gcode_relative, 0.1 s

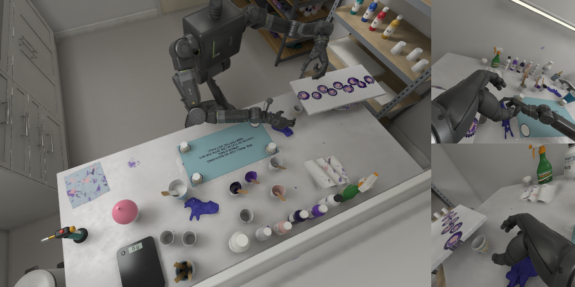R 536 122 77, -8 88 -47, 100 9 0, 64, tips 15 8 124, 23 86 125, 6 86 125, -10 40 66, -21 39 60. L 492 215 320, 0 -82 -58, -100 0 0, 52, tips 15 -13 124, 23 -81 125, 6 -81 125, -10 -40 66, -21 -39 60. Base. Camera 841 -638 1097, -37 29 -89, 62 79 0

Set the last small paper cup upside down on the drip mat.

T1 G91 G1 X0.0 Y0.0 Z0.0 A0.0 B0.0 C0.0 S63.9
T2 G91 G1 X-0.3 Y-0.3 Z0.2 A0.0 B0.0 C0.0 S52.6
